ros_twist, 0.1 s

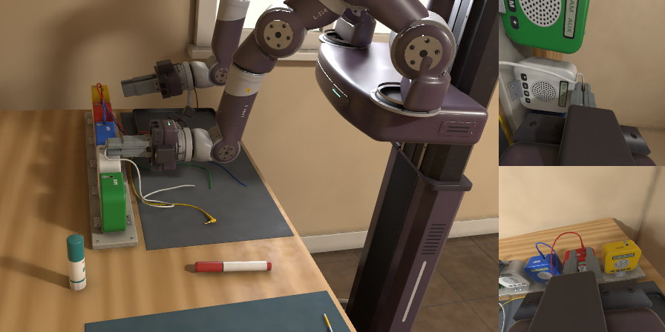R 587 -135 141, 97 15 -21, 15 -99 -1, 18. L 599 108 113, 99 16 1, -1 0 100, 5. Camera 511 1018 602, -18 -85 -49, -98 14 11

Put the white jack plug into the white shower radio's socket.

right_twist: {linear: {x: 0.000, y: 0.000, z: 0.000}, angular: {x: 0.00, y: 0.00, z: 0.00}}
right_gripper: {position: 0.018}
left_twist: {linear: {x: 0.000, y: 0.000, z: 0.000}, angular: {x: 0.00, y: 0.00, z: 0.00}}
left_gripper: {position: 0.000}
